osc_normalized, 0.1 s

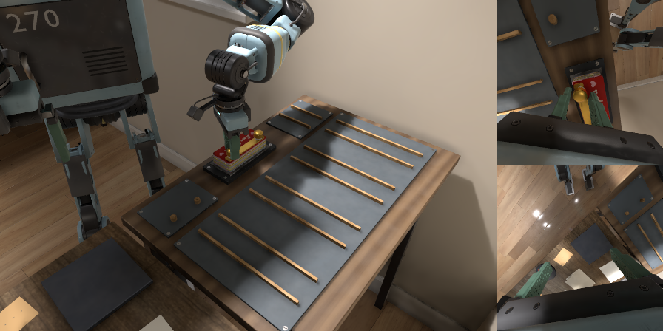R 425 -80 255, 0 0 -100, 0 100 0, 110. L 270 299 66, 0 0 -100, -100 -3 0, 33. Base. Camera 976 110 627, -73 24 -64, 32 95 -2

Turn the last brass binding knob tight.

[0.000, 0.000, 0.000, 0.000, 0.000, 0.000, -1.00, 0.000, 0.000, 0.000, -0.002, -0.001, 0.026, 0.40, 0.000, 0.000, 0.000]
